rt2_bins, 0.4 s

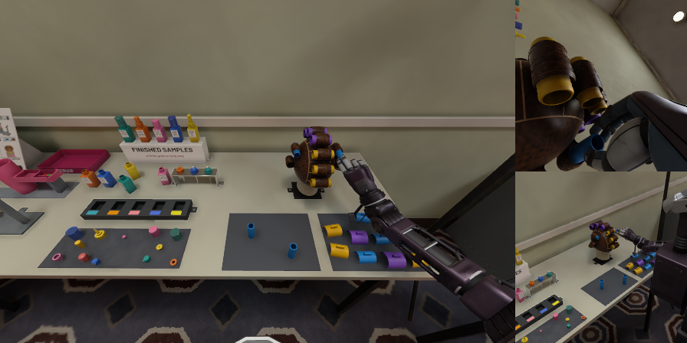R 584 -277 969, 100 2 0, -2 65 76, 15, tips 13 25 104, 20 52 105, 5 53 105, -8 35 47, -18 35 43. Base. Head 0 42. Camera 134 -4 1338, 74 0 -67, -1 -100 0

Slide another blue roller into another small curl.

0 153 128 127 128 128 128 255 128 128 128 128 128 128 128 128 128 128 128 128 128 128 128 128 128 128 128 128
